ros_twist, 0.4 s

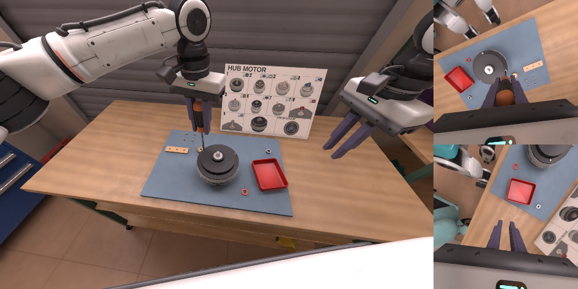R 342 -353 210, 0 1 -100, 100 7 0, 20. L 484 -11 204, 1 0 -100, 49 87 0, 29. Base. Head -8 49. Camera 147 -11 509, 65 -9 -75, -14 -99 0

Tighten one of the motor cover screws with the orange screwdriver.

right_twist: {linear: {x: 0.000, y: 0.000, z: 0.000}, angular: {x: 0.00, y: 0.00, z: 0.00}}
right_gripper: {position: 0.020}
left_twist: {linear: {x: -0.001, y: -0.001, z: 0.007}, angular: {x: 0.00, y: 0.00, z: 0.08}}
left_gripper: {position: 0.000}
cmd_vel: {linear: {x: 0.000, y: 0.000}, angular: {z: 0.000}}
head: {pan: 0.00, tilt: 0.00}
